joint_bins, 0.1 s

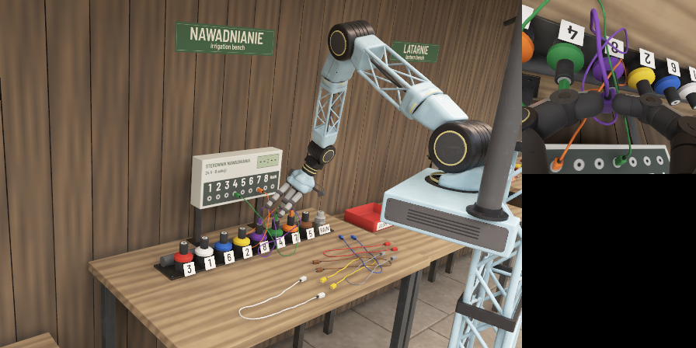R joints 15 56 -15 106 -92 -31 -22, 719 -228 197, 37 20 -91, -16 97 15, 7, tips 0 -17 157, 30 126 156, 0 13 159, -30 126 156. Torso joints 777. Camera -219 1374 868, 53 -80 -28, -82 -57 8

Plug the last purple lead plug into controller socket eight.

133 129 128 120 129 123 142 0 128 128 128 128 128 128 128 128 128 128 128 128 128
